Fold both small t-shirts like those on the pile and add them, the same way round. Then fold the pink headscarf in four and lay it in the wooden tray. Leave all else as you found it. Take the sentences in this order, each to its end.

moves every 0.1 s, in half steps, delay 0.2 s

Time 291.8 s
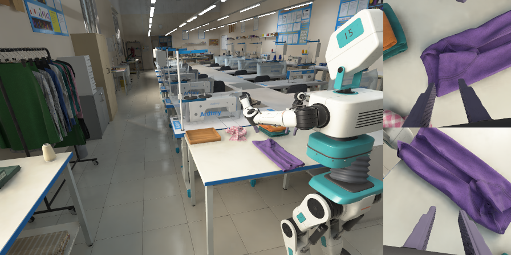C522 R666658588478596480435501576045e755598586 L615660610539592497494500400045e587606537

R456506567503530499500 L495504504499484502500
R453508567503530499500 L497506505499482502500
R452508569503530499500 L496506502501482503500
R448510571503530499500 L496506502502482501500
R449510567502528501500 L498506503500484500500e497516493
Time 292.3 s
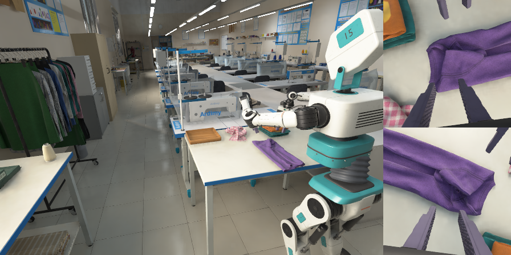C522 R655660606475596488460501592045e743598588 L614661612537593504511500401045e584608535

R468506541502518501500
L502502501500498500500
R499500502
hold
R499504502 L499504502
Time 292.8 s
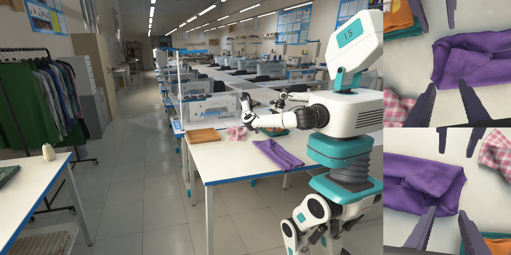C522 R645662619473596493478501598045e729597587 L614662612536593508522500402045e583611533

R497524505 L504524508
R494546508500502500503 L512546515499502502503
R495558511 L512556518
R495556511500502500505 L511554519
R493556510 L510556518500502500500
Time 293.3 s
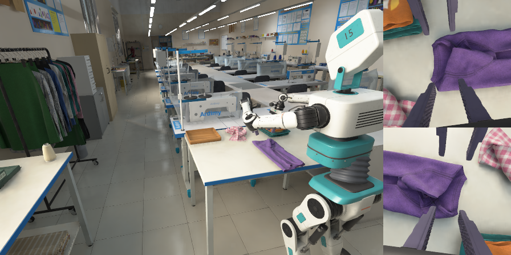C522 R645667620473596494479500598045e728600587 L615667614535593507521500402045e586612534

R493552510503502499500 L511552517
R497532505 L507530512
L502508504
hold
hold
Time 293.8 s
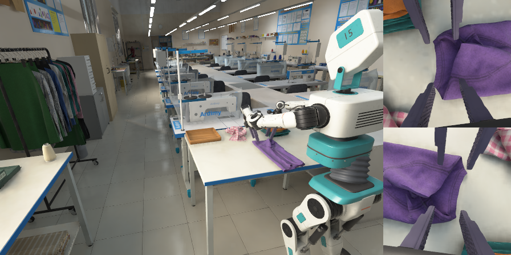C522 R643681623473596495480500598050e723606584 L618681618536593506520499402048e594613539

R501500503
hold
hold
hold
R501508498 L498510503
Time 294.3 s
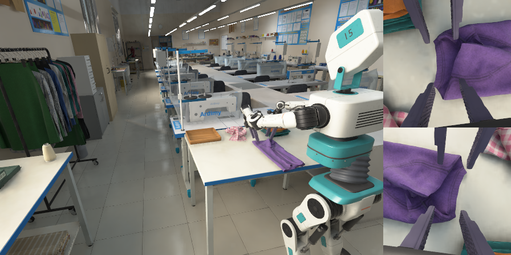C522 R644681623473596495480499598050e723606584 L617680618535593507520500402048e594613538

R504524501 L493526507
R506530502 L493528507
R504520501 L495518504
R501510498 L499508502
R500508500 L500506500
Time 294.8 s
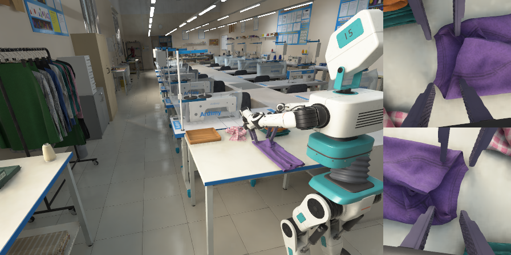C522 R644685623473596495480499598050e723608584 L616685619536593507520499402048e597613540

R500508500 L500508500
R500508500 L500508500
R500508500 L500508500
R500508500
R500508500500500500494 L500508500499500502495
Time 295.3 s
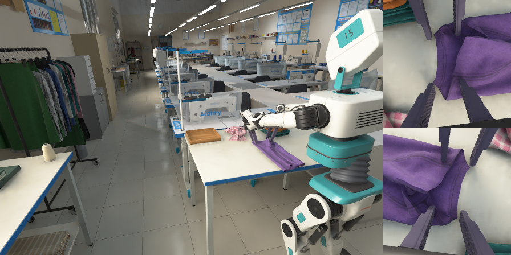C522 R644686623473596495480499598050e723608583 L616686619535593507520500402048e598613540

hold
L500508500500500500500
hold
hold
R501508503
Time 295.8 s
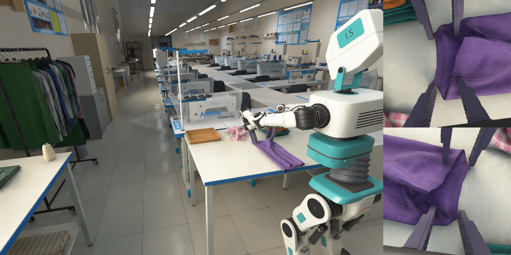C522 R644687623473596495480500598044e723609583 L616686619535593506520499402043e599612541

R502510501500500500494 L498508499500500500493
R501508498 L499508497
R502508497500500500493 L501510496502500501490
R502508497 L499510494502500501490
R502508497501500498490 L499510494500500500497
R503510495501500498490 L500510493
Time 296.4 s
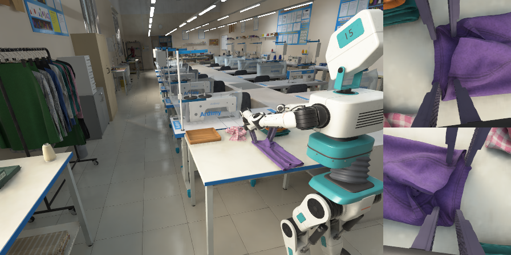C522 R644687622473596494480500598031e723609583 L617686619535593507519500402026e597614540

R502510497500500500496 L500510493500498500492
R502510494500500500500 L500510493
R502510494500500500493 L500510493499500502495
R504510493
R504512493500500500496 L500510493498500499496
